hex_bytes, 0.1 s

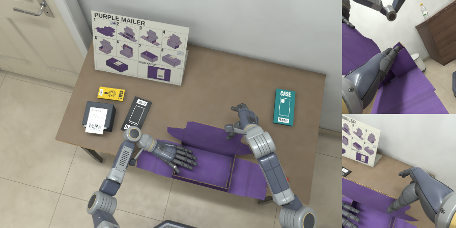R 218 1227 374, -33 94 8, 26 1 97, 96, tips 15 -12 123, 24 104 125, 7 106 125, -10 40 69, -21 39 59. L 11 1488 267, 46 84 -27, -81 53 26, 31, tips 58 -102 75, 27 -144 97, 4 -153 102, -18 -145 98, -40 -123 86. Base. Camera 2279, -1 95 32, 100 1 0

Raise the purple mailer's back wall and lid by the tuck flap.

82A85578B7FD8027F4000800800800800800800800800800800800800800800800800800800800800800A8C81B802800800800800800800800800800800800800800800800800
